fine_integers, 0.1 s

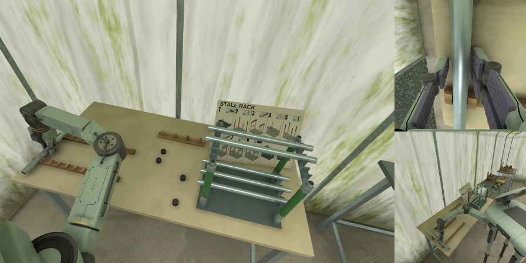R 363 613 28, -12 21 -97, 49 -84 -24, 32. Base. Camera 348 -272 781, 57 43 -70, 67 -74 9
36326,61312,2755,-28027,-7622,960,3176,0,0,0

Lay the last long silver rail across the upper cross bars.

36323,61312,2766,-28025,-7624,961,0,11,7,1
